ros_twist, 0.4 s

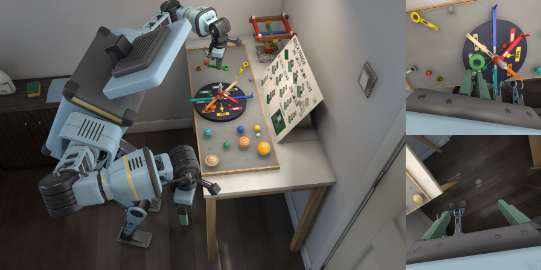R 445 -400 321, 0 0 -100, 0 -100 0, 110. L 416 407 172, 0 1 -100, -8 -100 -1, 11. Base. Camera 606 -919 1299, -13 62 -77, 98 18 -3

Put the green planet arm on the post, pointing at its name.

right_twist: {linear: {x: 0.000, y: 0.000, z: 0.000}, angular: {x: 0.00, y: 0.00, z: 0.00}}
right_gripper: {position: 0.110}
left_twist: {linear: {x: -0.021, y: -0.139, z: -0.035}, angular: {x: -0.02, y: 0.02, z: -0.89}}
left_gripper: {position: 0.007}
cmd_vel: {linear: {x: 0.000, y: 0.000}, angular: {z: 0.000}}
